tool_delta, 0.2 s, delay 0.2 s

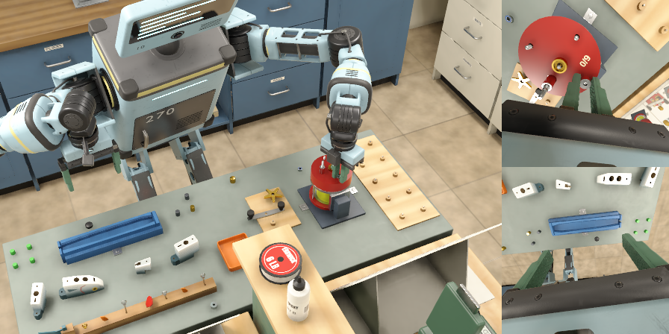R -404 1135 1100, -1 100 -1, -87 -1 -50, 110. L 218 1288 1239, 0 100 0, 70 0 -71, 17. Base. Camera 1424, -1 71 70, 100 2 0

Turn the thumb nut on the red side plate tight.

R500500500 L499500500501500608483 B500500500
